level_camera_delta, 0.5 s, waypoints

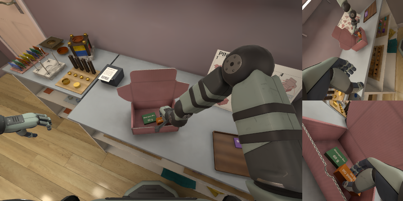R 64 654 347, 0 100 0, -29 0 96, 25, tips 13 20 105, 17 57 105, 4 57 105, -10 57 102. L -402 487 209, -4 100 9, -79 2 -62, 35, tips 13 -16 105, 18 -63 105, 4 -63 105, -11 -63 102. Base. Head 0 54. Camera 711, 0 81 58, 100 0 0

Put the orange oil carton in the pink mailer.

R500520499500500500486t500509498i500495499m500498500r500498500 L500500500500500500499t500500500i500500500m500500500r500501500 B500500500
